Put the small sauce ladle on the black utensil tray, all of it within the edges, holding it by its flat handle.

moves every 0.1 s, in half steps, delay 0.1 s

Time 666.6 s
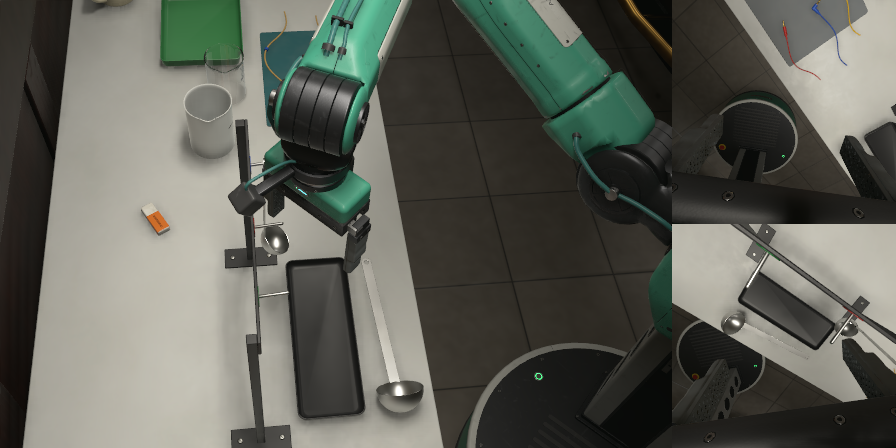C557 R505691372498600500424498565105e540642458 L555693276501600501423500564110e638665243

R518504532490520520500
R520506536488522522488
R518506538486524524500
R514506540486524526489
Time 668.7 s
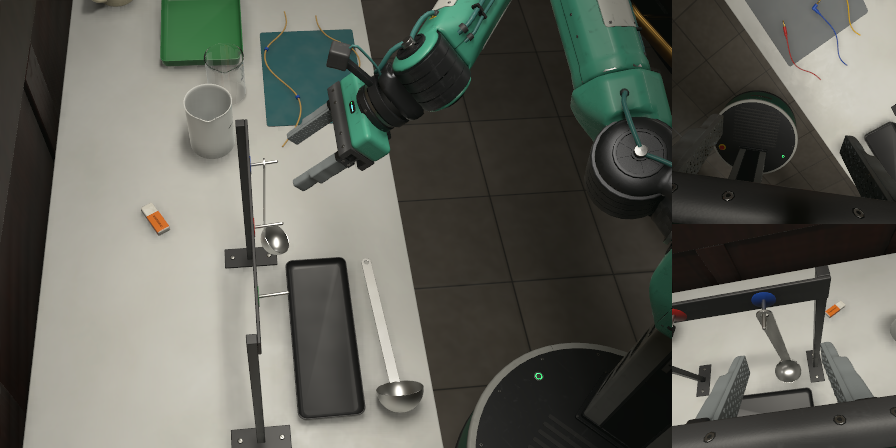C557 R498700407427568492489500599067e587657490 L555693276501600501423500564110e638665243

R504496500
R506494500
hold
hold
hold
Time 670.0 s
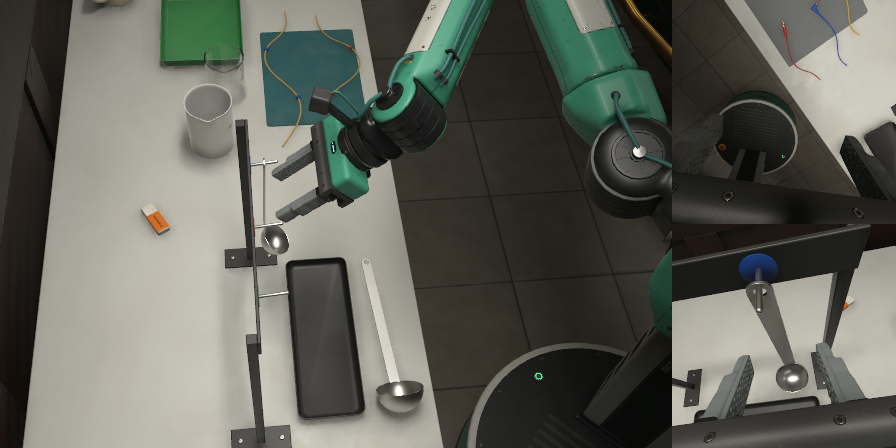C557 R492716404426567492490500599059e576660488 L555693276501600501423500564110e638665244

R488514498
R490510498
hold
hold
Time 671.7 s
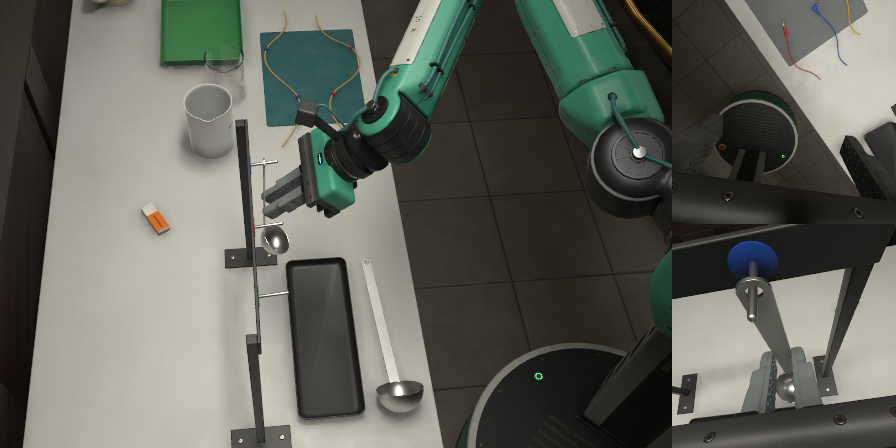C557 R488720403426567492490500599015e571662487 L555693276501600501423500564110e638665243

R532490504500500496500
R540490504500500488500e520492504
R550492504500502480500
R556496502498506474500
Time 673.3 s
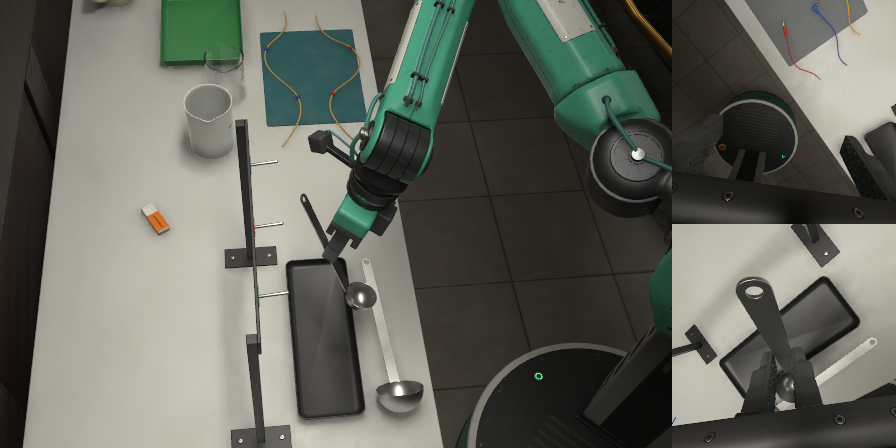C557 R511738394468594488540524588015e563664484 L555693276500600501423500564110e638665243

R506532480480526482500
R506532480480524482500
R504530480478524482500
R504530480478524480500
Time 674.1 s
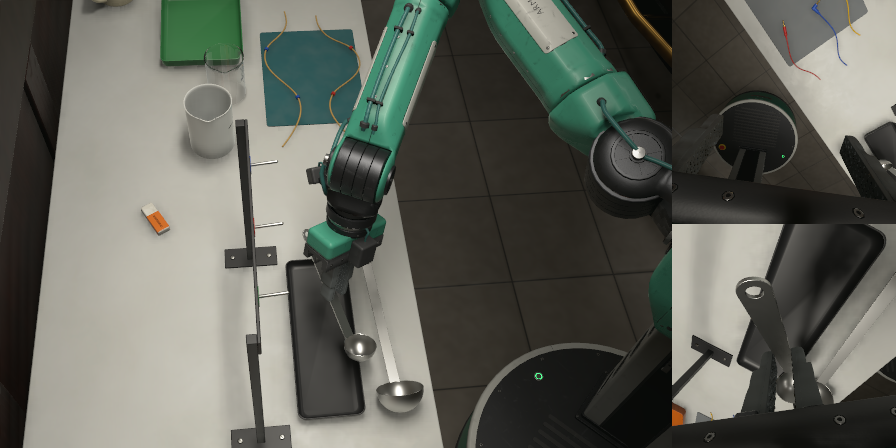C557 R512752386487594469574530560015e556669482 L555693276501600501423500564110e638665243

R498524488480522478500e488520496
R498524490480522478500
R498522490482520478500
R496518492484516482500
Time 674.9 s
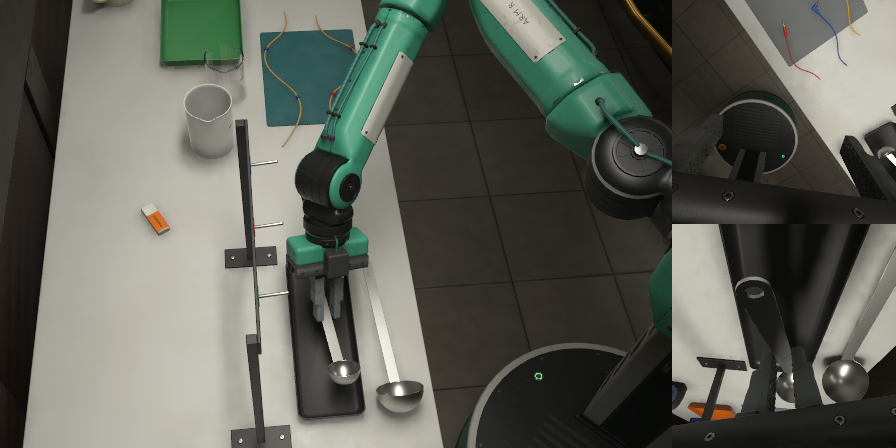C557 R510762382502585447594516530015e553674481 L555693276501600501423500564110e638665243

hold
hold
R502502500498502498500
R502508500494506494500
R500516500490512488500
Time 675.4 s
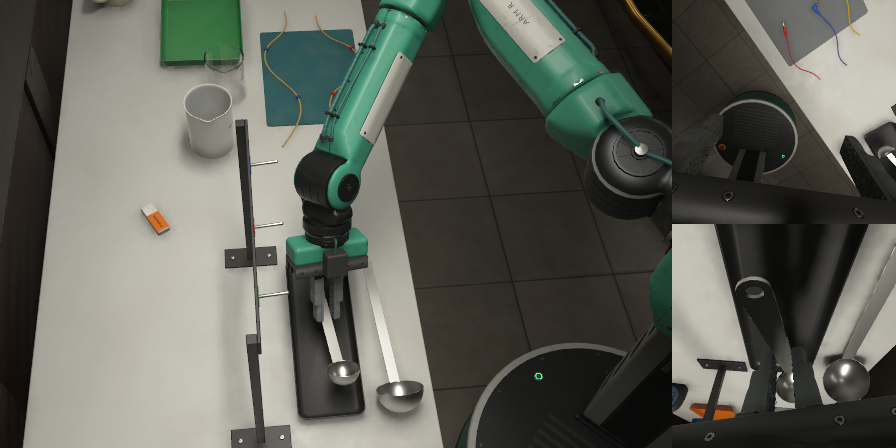C557 R510763382503585447595515528015e553674481 L555693276501600501423500564110e638665243

R500526500486516484500
R500530500484518482500
R500530502486520482500
R500526500490514488500
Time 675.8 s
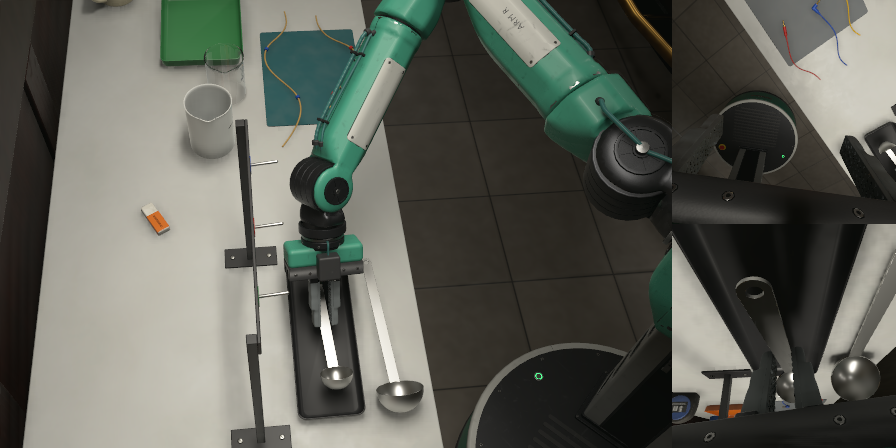C557 R510768381506579438598506517015e552677481 L555693276501600501423500564110e638665243

R502522500494508494500
R502516500496504496500
R502512502
R504506500
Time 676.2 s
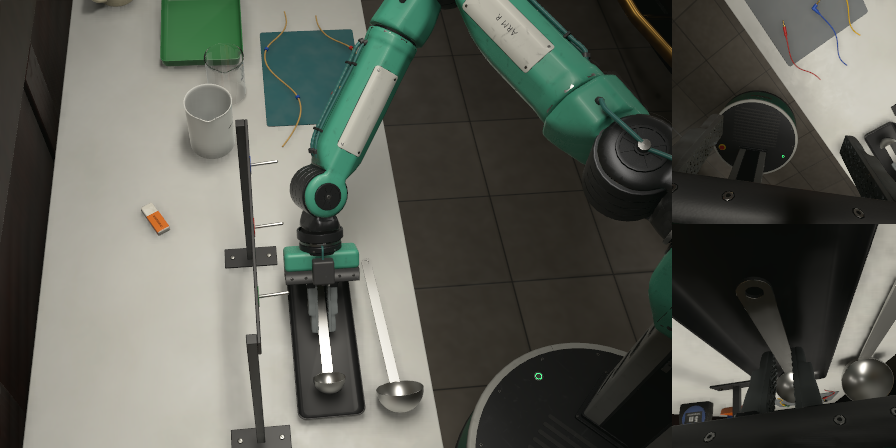C557 R510773381506574434600500509015e550680481 L555693276501600501423500564110e638665243

R504500500
hold
hold
R502498500500500500511
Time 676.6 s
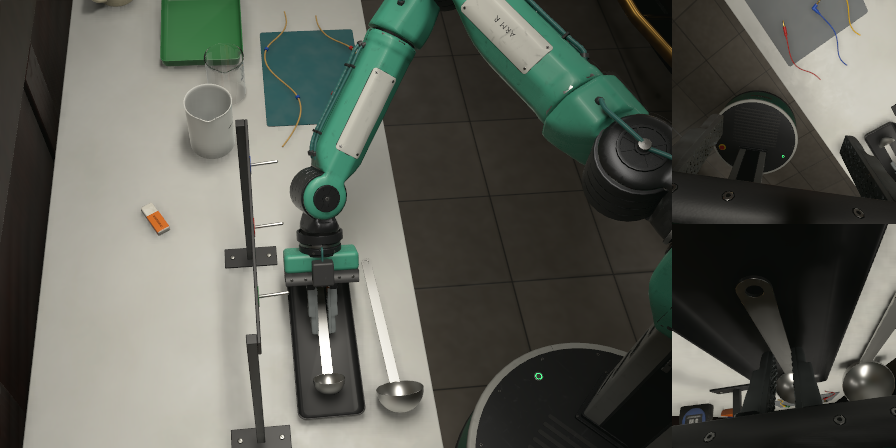C557 R510774381507574433600499509015e550680480 L555693276501600501423500564110e638665243

hold
hold
hold
R502492500
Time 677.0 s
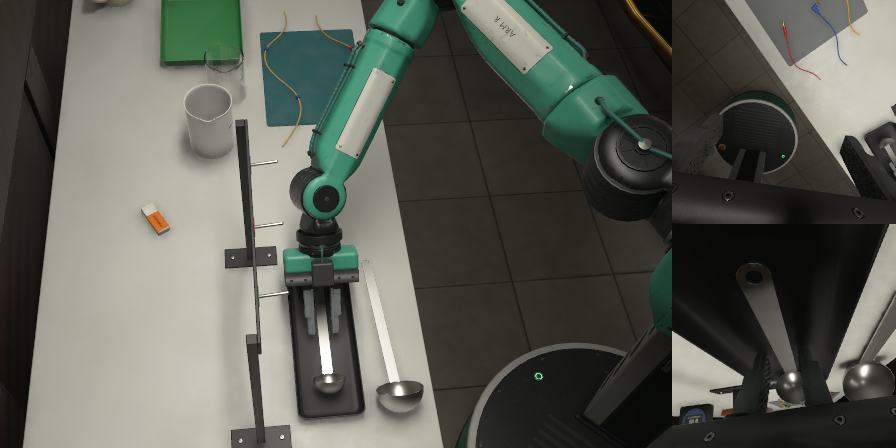C557 R510775381507574433600499509026e550681480 L555693276501600501423500564110e638665243

R502482500500500502500
R504468500500500508512e518496510
R508450500498500516500
R518438502498500524500
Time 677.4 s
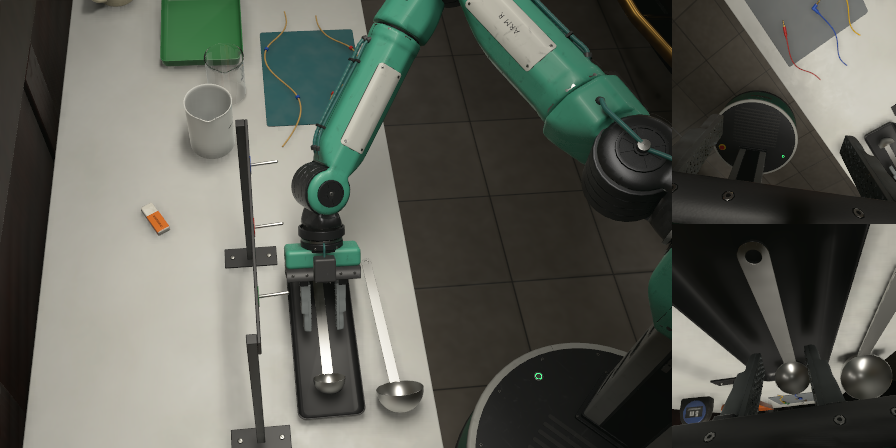C557 R510770381504574433600503509038e552680482 L555693276501600501423500564110e638665243

R534430502496500528500
R546432504496500522500
R550438504498500510500
R544452504500498502503
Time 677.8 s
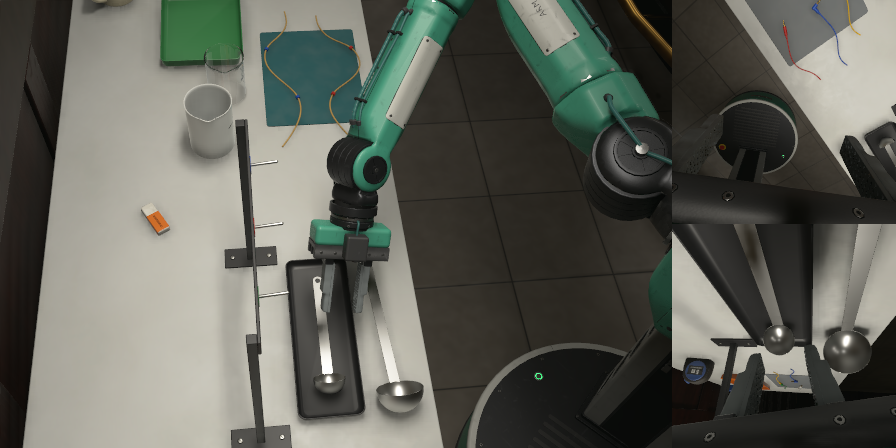C557 R517756382491573432598520509038e564672487 L555693276501600501423500564110e638665243

R530468502
R518484500
R508492500
hold
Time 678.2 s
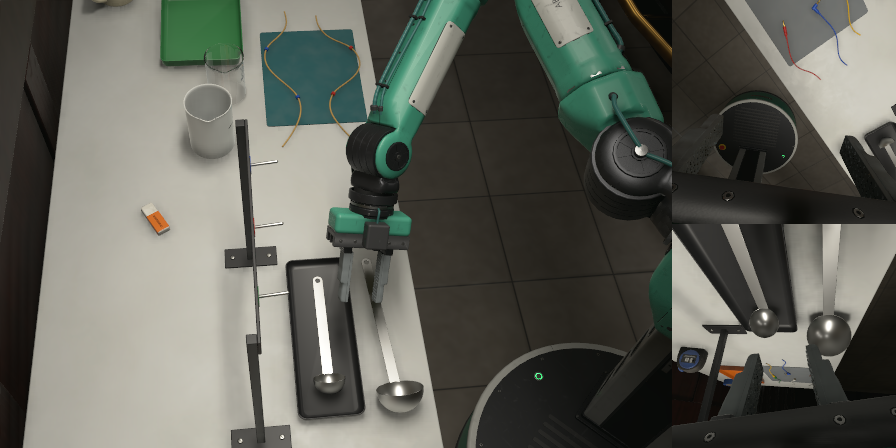C557 R522751383492573432597520510041e571667489 L555693276501600501423500564110e638665244

hold
hold
hold
hold
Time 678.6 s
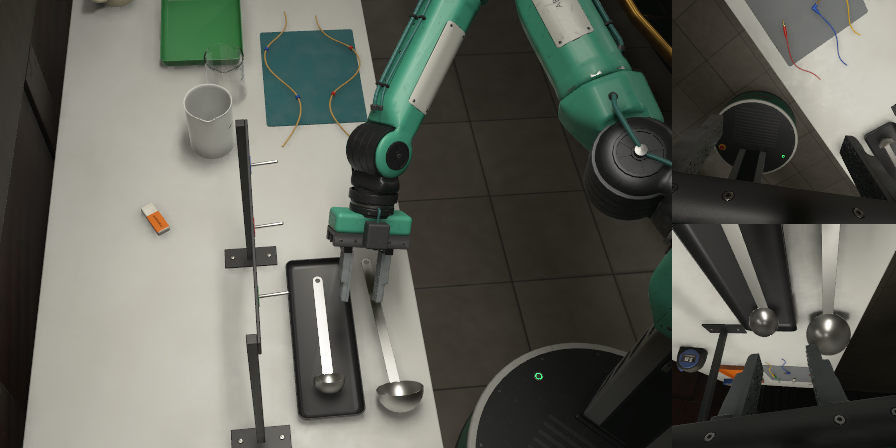C557 R522751383492573432597520510041e572667489 L555693276501600501423500564110e638665244

hold
hold
hold
hold
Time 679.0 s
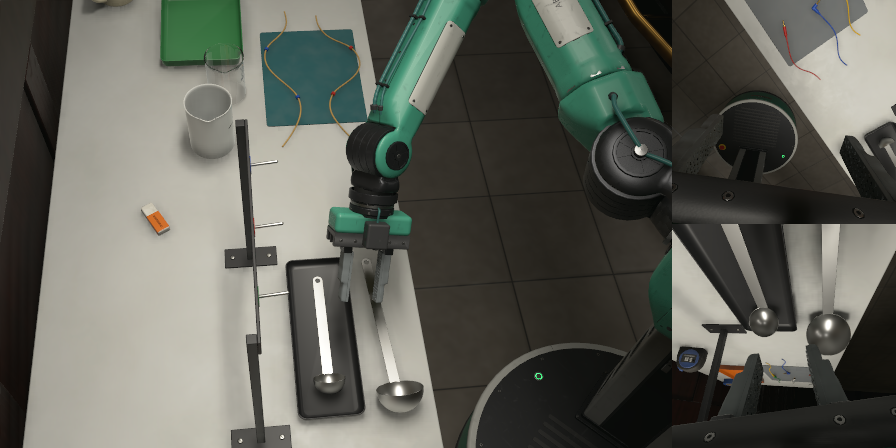C557 R522751383492573432597520510041e572667489 L555693276501600501423500564110e638665244

done
